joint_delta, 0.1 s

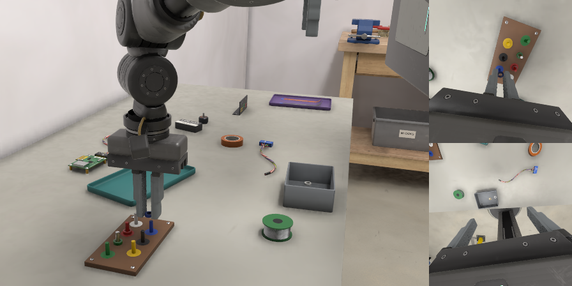R joints 127 3 -86 126 -70 33 -140, 316 -13 312, 0 0 -100, 0 -100 0, 110. L joints 96 30 -117 90 -66 5 54, 561 267 51, 1 1 -100, 99 -11 1, 13. Torso joints 717. Camera 391 913 393, 10 -94 -33, -99 -12 2

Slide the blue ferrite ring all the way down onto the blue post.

R500500500500500499501500 L495498501502503496505494
